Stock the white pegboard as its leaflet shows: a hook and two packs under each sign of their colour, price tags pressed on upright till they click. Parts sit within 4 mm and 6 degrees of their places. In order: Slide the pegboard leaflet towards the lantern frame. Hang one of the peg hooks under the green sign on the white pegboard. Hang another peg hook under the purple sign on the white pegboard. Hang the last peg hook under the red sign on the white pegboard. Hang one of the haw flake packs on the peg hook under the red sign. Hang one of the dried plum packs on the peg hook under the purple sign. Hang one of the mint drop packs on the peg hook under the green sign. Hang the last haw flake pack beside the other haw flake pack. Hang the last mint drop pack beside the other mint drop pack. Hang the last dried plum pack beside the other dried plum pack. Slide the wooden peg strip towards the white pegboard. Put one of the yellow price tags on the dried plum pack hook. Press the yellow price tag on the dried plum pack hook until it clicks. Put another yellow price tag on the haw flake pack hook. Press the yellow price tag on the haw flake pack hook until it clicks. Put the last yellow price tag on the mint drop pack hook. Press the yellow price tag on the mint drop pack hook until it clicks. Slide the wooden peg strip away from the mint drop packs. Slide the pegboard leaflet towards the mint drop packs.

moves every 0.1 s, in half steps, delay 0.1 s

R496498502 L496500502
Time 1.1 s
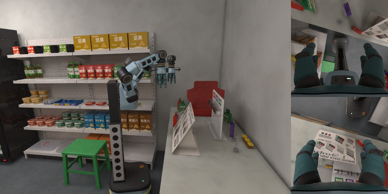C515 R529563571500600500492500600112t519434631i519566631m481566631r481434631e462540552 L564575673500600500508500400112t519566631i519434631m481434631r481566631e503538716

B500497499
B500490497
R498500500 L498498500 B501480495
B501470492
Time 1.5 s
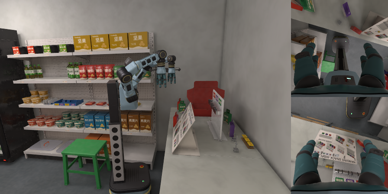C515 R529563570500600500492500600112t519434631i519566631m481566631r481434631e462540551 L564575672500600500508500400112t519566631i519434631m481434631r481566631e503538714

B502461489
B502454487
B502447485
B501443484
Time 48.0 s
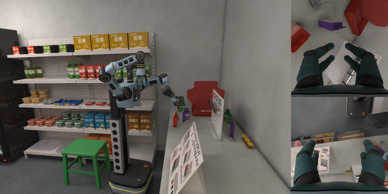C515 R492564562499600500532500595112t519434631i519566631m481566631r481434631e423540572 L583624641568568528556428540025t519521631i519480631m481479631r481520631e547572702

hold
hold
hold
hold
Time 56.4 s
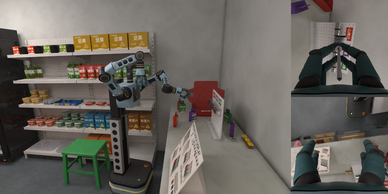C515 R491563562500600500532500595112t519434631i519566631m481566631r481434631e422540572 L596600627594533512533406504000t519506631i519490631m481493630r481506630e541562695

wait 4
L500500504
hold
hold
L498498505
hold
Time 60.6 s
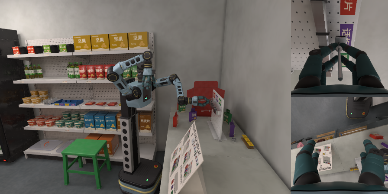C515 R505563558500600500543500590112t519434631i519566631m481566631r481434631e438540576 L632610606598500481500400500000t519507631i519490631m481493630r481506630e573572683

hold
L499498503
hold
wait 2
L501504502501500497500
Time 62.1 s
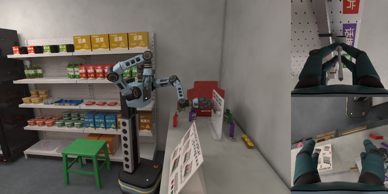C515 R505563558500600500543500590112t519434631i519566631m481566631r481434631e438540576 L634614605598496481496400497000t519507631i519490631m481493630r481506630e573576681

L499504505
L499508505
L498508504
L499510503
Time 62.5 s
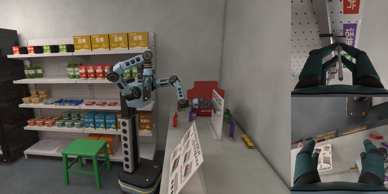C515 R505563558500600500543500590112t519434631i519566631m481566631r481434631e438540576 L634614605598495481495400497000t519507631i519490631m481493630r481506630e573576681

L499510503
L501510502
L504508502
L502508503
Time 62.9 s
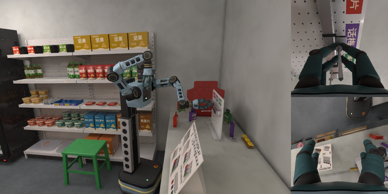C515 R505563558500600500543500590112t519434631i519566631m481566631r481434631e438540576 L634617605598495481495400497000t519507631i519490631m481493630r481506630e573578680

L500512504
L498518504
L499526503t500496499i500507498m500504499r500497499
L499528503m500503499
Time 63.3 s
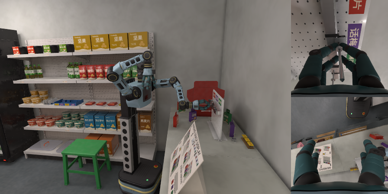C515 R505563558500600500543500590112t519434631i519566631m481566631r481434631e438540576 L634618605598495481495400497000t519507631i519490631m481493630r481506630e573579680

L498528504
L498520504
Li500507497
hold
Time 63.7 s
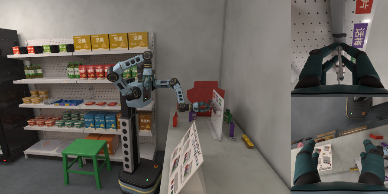C515 R505563558500600500543500590112t519434631i519566631m481566631r481434631e438540576 L634623605598495481495400497001t519507632i519490631m481493630r481506631e573582679

hold
Lt500497499i500505498m500502499r500498499
Lt500499500i500502500m500501500r500499500
L499498503t500501500i500499500m500499500r500501500
Lt500503500i500497500m500497500r500503500
Lt500505500i500495500m500495500r500505500
Lt500514499i500486499m500488500r500512500
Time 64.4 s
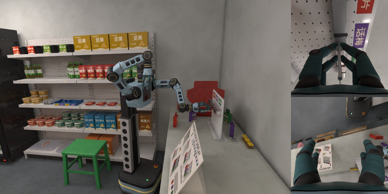C515 R505563558500600500543500590112t519434631i519566631m481566631r481434631e438540576 L634624605598495481495400497004t519508632i519488632m481492631r481507631e573583679

Lt500512499i500491499r500512500
Lt500508499i500495499
Lt500502500
Li500501500
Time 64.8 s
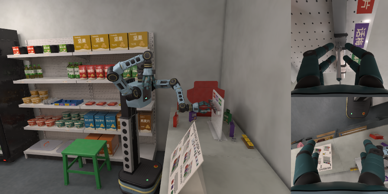C515 R505563558500600500543500590112t519434631i519566631m481566631r481434631e438540576 L634624605598495481495400497026t519521631i519479631m481481631r481519631e573583679

hold
hold
L475498508e497492495
L444498513e493478497
L408498518
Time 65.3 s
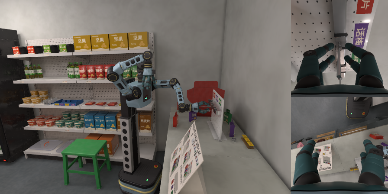C515 R505563558500600500543500590112t519434631i519566631m481566631r481434631e438540576 L632624606598495481495400497025t519521631i519479631m481480631r481521631e573582679

L386494520
L375474510
L375446498500498500500
L389414497507494503500
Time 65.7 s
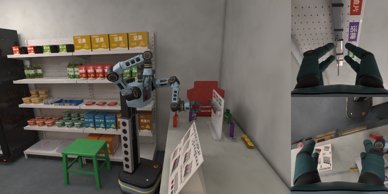C515 R505563558500600500543500590112t519434631i519566631m481566631r481434631e438540576 L614622608598496480495400497025t519521631i519480631m481480631r481521631e571577678

L407392509514490508500e468418501
L439390535523484514500e471402522
L469398556528482518500e472398538
L492422568528480518500e479412546
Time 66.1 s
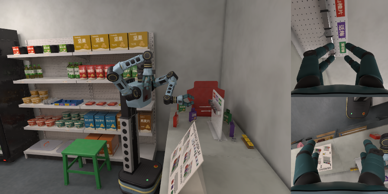C515 R505564558500600500543500590112t519434631i519566631m481566631r481434631e438540576 L599606610599503485501401488025t519521631i519480631m481480631r481521631e567565679

L505444567524484516500e486434546
L510466552517486513500
L510480536
L505488520506494506500
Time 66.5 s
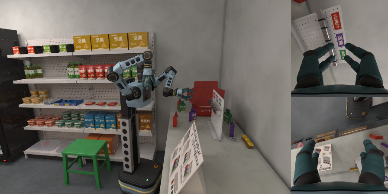C515 R505563558500600500543500590112t519434631i519566631m481566631r481434631e438540576 L600597620599513495511404475025t519521631i519480631m481480631r481521631e564552687

hold
hold
hold
hold
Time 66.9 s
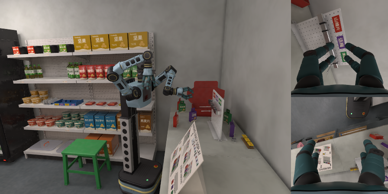C515 R505563558500600500543500590112t519434631i519566631m481566631r481434631e438540576 L601596622599515497514404474025t519521631i519480631m481480631r481521631e565551689

B500499499
B503494495
B509483487
L499500498 B515470478
B519459470
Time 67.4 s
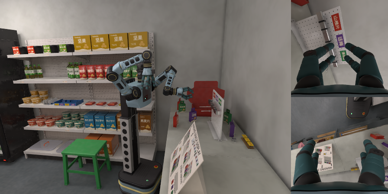C515 R503563556500600499544501590112t519434631i519566631m481566631r481434631e436540574 L600596618599515495513404474025t519521631i519480631m481480631r481521631e565551684

L497502488502500499500 B523451464
B526446459
B527443458
B525445459
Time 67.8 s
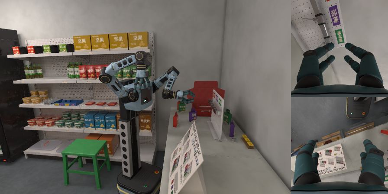C515 R491564531500600500553500585112t519434631i519566631m481566631r481434631e427540557 L594596583598515485510404472025t519521631i519480631m481480631r481521631e565551654

B523449462
L498496507 B520457467
B516467475
L503498509 B510479484
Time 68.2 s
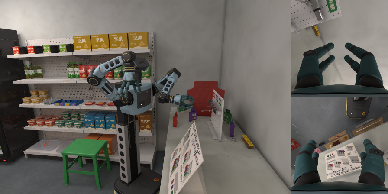C515 R474564506500600500562500578112t519434631i519566631m481566631r481434631e413540540 L582596547596515475507404471025t519521631i519480631m481480631r481521631e562551621

B505491493
B506493494
B514485487
B524473476
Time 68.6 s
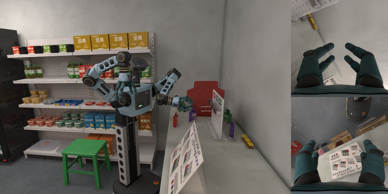C515 R470564501500600500564500576112t519434631i519566631m481566631r481434631e409540535 L578596538595515472506404471025t519521631i519480631m481480631r481521631e561551612

B532463467
B538456461
B541452458
B541451458
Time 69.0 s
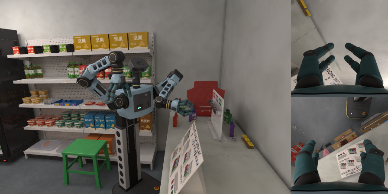C515 R459564482500600500571500570112t519434631i519566631m481566631r481434631e402540522 L571596510592515463504404471025t519521631i519480631m481480631r481521631e559552585

B539453460
B535459464
B529467470
B521476478
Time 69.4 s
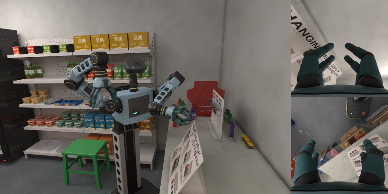C515 R443564459500600500579500562112t519434631i519566631m481566631r481434631e391540506 L557596474587515453500404470025t519521631i519480631m481480631r481521631e554551550

B511487488
hold
hold
hold
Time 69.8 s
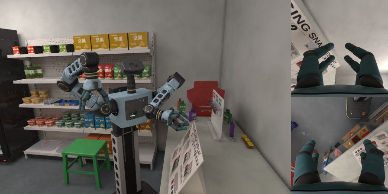C515 R436564451500600501581500558112t519434631i519566631m481566631r481434631e386540501 L551596461585515450499405470025t519521631i519480631m481480631r481521631e552551538

hold
hold
hold
hold
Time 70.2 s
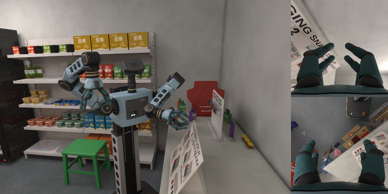C515 R437563453500600500581500559112t519434631i519566631m481566631r481434631e386540501 L551596462585515450499404471025t519521631i519480631m481480631r481521631e551551538

hold
L519486518510494503500
L542478527522488506500
R500500500 L574472536537480508500
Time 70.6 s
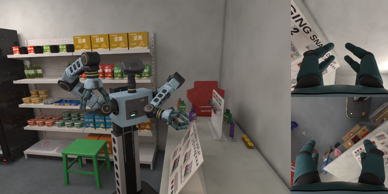C515 R437563453500600500581500559112t519434631i519566631m481566631r481434631e386540501 L552596463585515450499405470025t519521631i519480631m481480631r481521631e552551539

L602476543549476512500
L625486547555470516500
L638498550557468521500
L643512553556468523500
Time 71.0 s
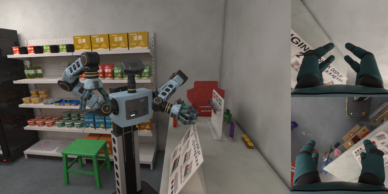C515 R437564452500600500581500559112t519434631i519566631m481566631r481434631e386540501 L564592468589528464508413451025t519521631i519480631m481480631r481521631e560549546

L642522555553470524500
L639534560550472525500
L634542564546474524500
L631548569542474524500
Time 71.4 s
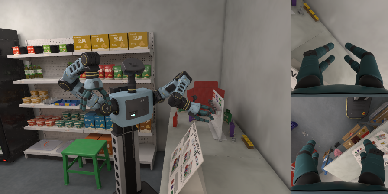C515 R437563452500600500581500559112t519434631i519566631m481566631r481434631e386540501 L588595477588547493529436429025t519521631i519480631m481480631r481521631e568552551

L628554574539476525500e534534513
L622560580535478523500
L616564583531480523500
L608568588527482521500
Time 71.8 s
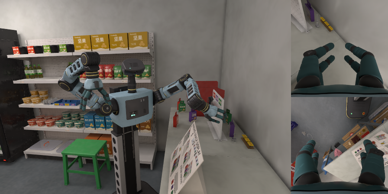C515 R437563452500600500581500559112t519434631i519566631m481566631r481434631e386540501 L613605490578559522550464421025t519521631i519480631m481480631r481521631e574558553

L604572592526484520500
L598576598522486518500e542552531
L592578600519488516500e542556536
L586582603517488515500e542564543
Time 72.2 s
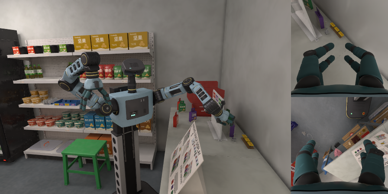C515 R437563453500600500581500559112t519434631i519566631m481566631r481434631e386540501 L631617505567563539561483422025t519521631i519480631m481480631r481521631e581565557

L581582607514490512500e540562546
L574584608512492511500e537564552
L568582609509492508500e530556552
L557576600506496506500e526554555
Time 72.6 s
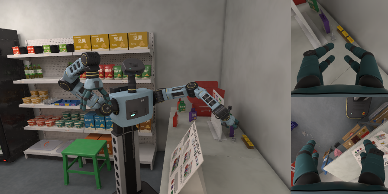C515 R437563453500600500581500559112t519434631i519566631m481566631r481434631e386540501 L646631522559565549567496425025t519521631i519480631m481480631r481521631e588575565

L548568593503498502500e521546556
L536554577
L527544562
L517530542
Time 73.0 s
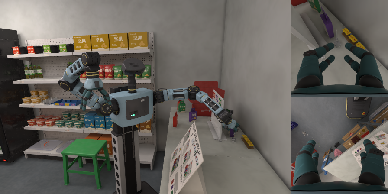C515 R437563453500600500581500559112t519434631i519566631m481566631r481434631e386540501 L655643538556565552568500427025t519521631i519480631m481480631r481521631e592583575

L510520527
L504508514
hold
hold
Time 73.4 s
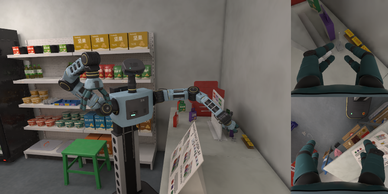C515 R437563453500600500581500559112t519434631i519566631m481566631r481434631e386540501 L658648544556565552568500427025t519521631i519480631m481480631r481521631e593585579

L499498502
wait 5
L496498500
hold
hold
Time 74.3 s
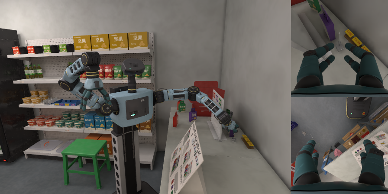C515 R437563453500600500581500559112t519434631i519566631m481566631r481434631e386540501 L658648544556565552568500427025t519521631i519480631m481480631r481521631e593585579

hold
hold
L514516515500494500500e501522494
L533534531500490500500e502538489
L550556550e500544488
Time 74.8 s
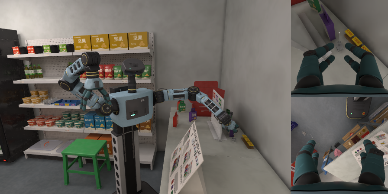C515 R437563453500600500581500559112t519434631i519566631m481566631r481434631e386540501 L658648544556565552568500427025t519521631i519480631m481480631r481521631e593586579

L555564557
L550560557501500498500
L542550547
L529534533
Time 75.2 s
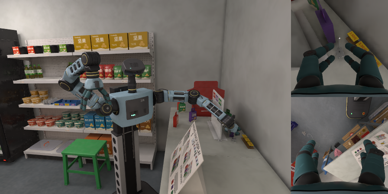C515 R437563453500600500581500559112t519434631i519566631m481566631r481434631e386540501 L667658553553565555572500430025t519521631i519480631m481480631r481521631e593593577

L517522522
hold
hold
hold
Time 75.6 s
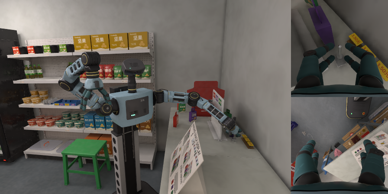C515 R437563453500600500581500559112t519434631i519566631m481566631r481434631e386540501 L671663557554564555571500430025t519521631i519480631m481480631r481521631e592596577

hold
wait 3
L501498503t500494499i500504500m500504500r500496500
hold
Li500504500m500504500r500496500
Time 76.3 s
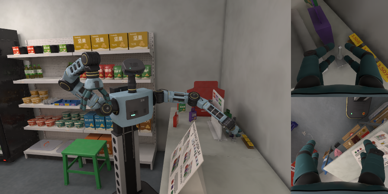C515 R437563453500600500581500558112t519434631i519566631m481566631r481434631e386540501 L671663557554564555571500430021t519518631i519481631m481481631r481519631e592596577

Lt500496500i500504500m500504500r500496500
Lt500496500i500504500m500504500r500496500
Li500504500m500504500r500496500
Lt500496500i500504500m500504500r500496500
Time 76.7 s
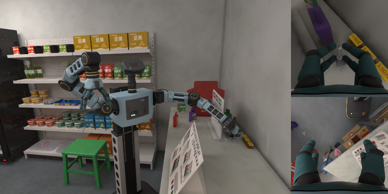C515 R437563453500600500581500559112t519434631i519566631m481566631r481434631e386540501 L671663557554564555571500430011t519513631i519486631m481486631r481515631e592596577

Lt500496500i500504500m500504500r500496500
Lt500496500i500504500m500504500r500496500
Lt500496500i500504500m500504500r500496500
Lt500496500i500504500m500504500r500496500
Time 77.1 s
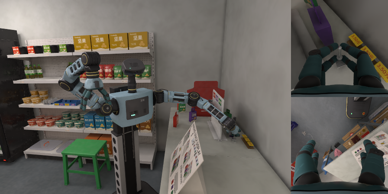C515 R437563453500600500581500559112t519434631i519566631m481566631r481434631e386540501 L671663557554564555571500430002t519508631i519490631m481490631r481510631e592596577

Lt500496500i500504500m500499500r500501500
Li500504500m500499500r500501500
Lt500498499i500504498m500505498r500495498
Lm500506498r500494498
Lt500497498i500505497m500507498r500493498
L500492500i500505498
L500480500t500497499
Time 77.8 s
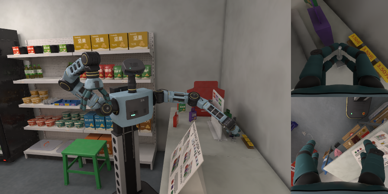C515 R437563453500600500581500559112t519434631i519566631m481566631r481434631e386540501 L671663557554564555571500430000t519506631i519493631m481491631r481509631e592596577

L499466502
L497456501
L497460501
L496474502
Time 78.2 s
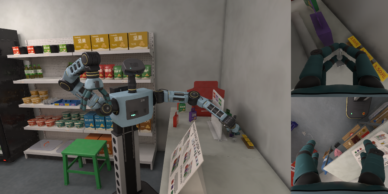C515 R437563453500600500581500559112t519434631i519566631m481566631r481434631e386540501 L672660557554564555571500430000t519505631i519493631m481492631r481509631e593594578

L497488501
L499496502500498500500t500498499i500504498
hold
L497498501
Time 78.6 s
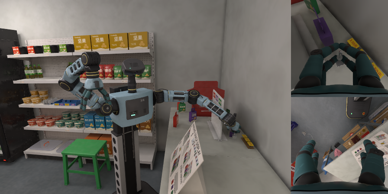C515 R437563453500600500581500559112t519434631i519566631m481566631r481434631e386540501 L672656557554564555571500430000t519505631i519493631m481492631r481509631e593593579

hold
hold
hold
hold
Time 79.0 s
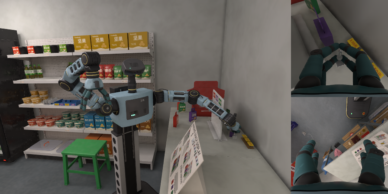C515 R437563453500600500581500558112t519434631i519566631m481566631r481434631e386540501 L671656557553564555572500430000t519506631i519493631m481492631r481509631e593593579

Lt500498499
hold
hold
L499482481500506500500
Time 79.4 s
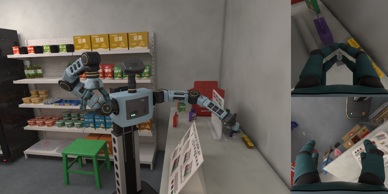C515 R437563453500600500581500559112t519434631i519566631m481566631r481434631e386540501 L671656557553564555572500430000t519506631i519493631m481492631r481509631e593593579

L498466460500514500500
L485446431500528500500
L465436417500542500500
L432432414500556500500
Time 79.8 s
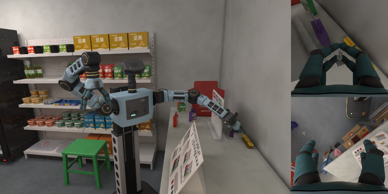C515 R437563453500600500581500558112t519434631i519566631m481566631r481434631e386540501 L671652551557564551567500425000t519506631i519493631m481492631r481509631e593591578

L403438420500562500500
L375456437500558500500i500503499
L360480458499548502500
L357512487499530502500
